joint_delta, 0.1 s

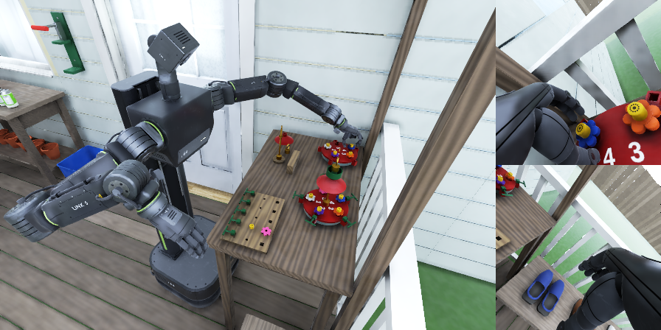R joints 143 98 -115 125 88 -81 19, 402 -379 249, 0 0 -100, 99 17 0, 81, tips 13 -10 103, 18 89 104, 3 90 105, -11 90 102, -24 88 86. L joints 96 59 -120 64 65 -33 56, 647 527 69, 16 7 -99, -87 -46 -17, 46, tips 12 -9 104, 20 -67 105, 5 -68 105, -8 -34 55, -18 -33 48. Torso joints 676. Base. Camera 711 -630 774, -38 68 -62, 88 48 0

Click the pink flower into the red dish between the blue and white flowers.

Rt500500500i500500500r500500500 L500500500500500500500499t500499500i500500500m500499500r500500501l500500502 B500500500
